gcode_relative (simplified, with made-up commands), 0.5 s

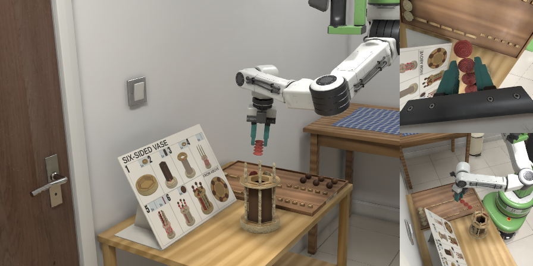R 707 146 222, 9 1 -100, -93 -35 -9, 31. Base. Camera 30 1780 774, 47 -84 -28, -88 -48 -3

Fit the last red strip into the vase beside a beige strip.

G91 G1 X-48.3 Y104.3 Z14.6 A-0.3 B2.7 C19.2 S29.0
